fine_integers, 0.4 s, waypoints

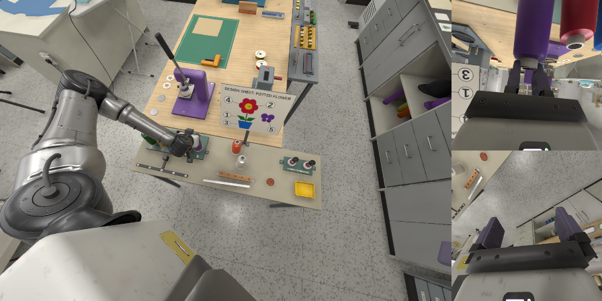R 384 -347 603, 0 0 -100, 0 -100 0, 94. L 373 384 202, 58 31 -75, -47 88 0, 23. Base. Head 39 69. Camera 203 35 894, 28 23 -93, 63 -77 0
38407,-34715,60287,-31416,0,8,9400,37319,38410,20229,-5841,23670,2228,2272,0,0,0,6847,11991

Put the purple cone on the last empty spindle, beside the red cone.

38409,-34731,60299,-31417,0,10,9400,37295,38437,16471,-5846,23669,2237,1829,6,3,-1,6845,11991
